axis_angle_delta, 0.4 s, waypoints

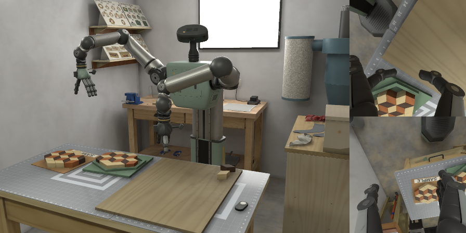R 445 -534 1273, 0 0 -100, 0 100 0, 126, tips 0 -75 145, 23 74 147, 0 74 147, -23 74 147. L 497 99 1041, -1 0 -100, 74 67 -1, 43, tips 0 31 129, 23 -101 131, 0 -29 130, -23 -102 129. Base. Camera 1683 994 1570, -80 -56 -23, -57 82 -2

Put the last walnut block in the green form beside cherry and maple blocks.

right position: 0.0 0.0 0.0; rotation: -0.93 -0.35 -0.08 0.1
left position: -3.7 14.1 -0.1; rotation: 0.93 -0.21 -0.29 0.7; gripper: 4.3; thumb: 0.0 0.0 0.0; index: 0.0 -0.2 -0.2; middle: 0.0 0.0 0.0; ring: 0.0 0.0 0.0
base: 0.0 0.0 0.0
